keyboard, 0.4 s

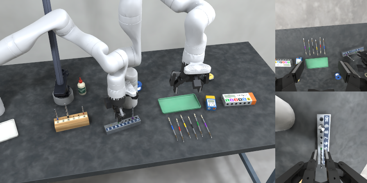R -82 949 847, 0 100 0, 40 0 -92, 17. L 200 742 802, 0 100 0, -99 0 -10, 85. Camera 1025, 0 69 73, 100 -1 0

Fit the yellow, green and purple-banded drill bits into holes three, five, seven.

R> d23 r4 w10 z11
